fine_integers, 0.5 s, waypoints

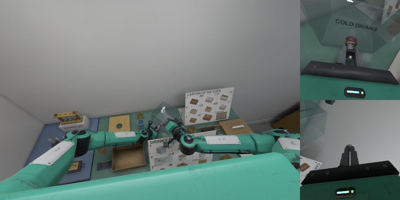R 474 -147 344, 94 25 -23, -3 74 67, 5. L 539 -128 50, 51 -64 -57, -76 -64 3, 20. Base. Camera 132 -11 899, 64 -8 -76, -13 -99 0
47385,-14709,34357,4618,18073,7239,467,53864,-12762,4952,22473,-10217,11498,1978,0,0,0

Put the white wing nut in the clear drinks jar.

53222,-15802,33920,7457,20881,7203,0,53886,-12908,4934,22453,-10210,11495,0,14,-17,-2
